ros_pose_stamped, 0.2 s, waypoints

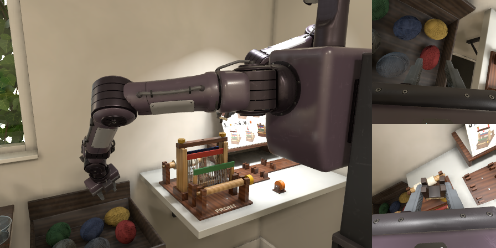R 526 -42 343, 75 1 -66, -25 -92 -30, 39. L 595 443 70, 53 -26 -81, 15 -91 39, 42. Base. Camera -376 645 537, 85 -48 -21, -49 -87 0
right_pose: {position: {x: 0.5264, y: -0.0423, z: 0.3432}, orientation: {x: -0.893, y: 0.179, z: -0.403, w: 0.084}}
right_gripper: {position: 0.0394}
left_pose: {position: {x: 0.5945, y: 0.4427, z: 0.0700}, orientation: {x: 0.942, y: 0.125, z: 0.259, w: 0.175}}
left_gripper: {position: 0.0422}
base: {forward: 0.0000, left: 0.0000, turn_left: 0.000}

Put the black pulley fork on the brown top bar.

right_pose: {position: {x: 0.5326, y: 0.0453, z: 0.3165}, orientation: {x: -0.907, y: 0.034, z: -0.419, w: 0.018}}
right_gripper: {position: 0.0316}
left_pose: {position: {x: 0.5946, y: 0.4421, z: 0.0706}, orientation: {x: 0.942, y: 0.125, z: 0.259, w: 0.174}}
base: {forward: 0.0009, left: -0.0005, turn_left: 0.000}
